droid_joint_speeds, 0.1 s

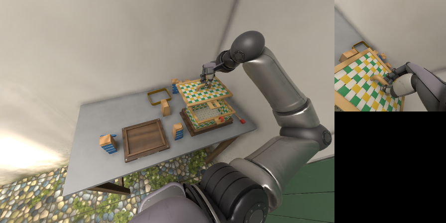R joints 138 93 79 118 -96 -94 34, 400 -346 1043, 0 1 -100, 98 -19 0, 8, tips 13 26 105, 20 46 106, 6 47 105, -9 36 47. Torso joints 669. Base. Head -26 51. Camera 118 -35 1336, 56 -27 -78, -43 -90 0

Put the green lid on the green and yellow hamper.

[-0.01, 0.45, 0.01, 0.04, -0.11, -0.03, -0.39, 1.00, 0.000, 0.000, 0.000, 0.000, 0.000, 0.000, 0.000, 0.000, 0.000, 0.000, 0.000, 0.000, 0.000, 0.000, 0.000, 0.00, 0.00, 0.00]
